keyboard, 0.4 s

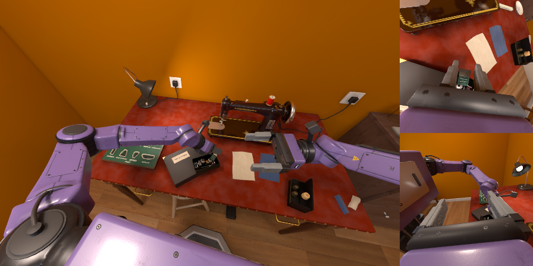R 155 361 226, -100 7 4, 4 -1 100, 94. L 79 595 379, 65 74 16, 59 -36 -73, 37. Base. Camera 693, 0 78 63, 100 0 0

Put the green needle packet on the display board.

L> d2 f3
